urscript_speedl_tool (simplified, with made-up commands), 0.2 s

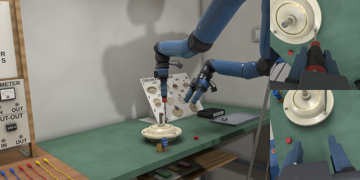R 268 272 1462, -59 74 -32, -48 0 88, 50. L 134 219 1436, 0 100 0, 8 0 100, 30. Base. Camera 438, -1 14 99, 100 6 0

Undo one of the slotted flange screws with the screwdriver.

right: speedl(in_tool([0.000, 0.000, 0.000, 0.00, 0.00, 0.00]), a=5)
right: rq_move(119)
left: speedl(in_tool([0.005, 0.004, 0.002, 0.00, 0.00, 2.20]), a=5)
left: rq_move(255)
set_base([0.000, 0.000, 0.00])
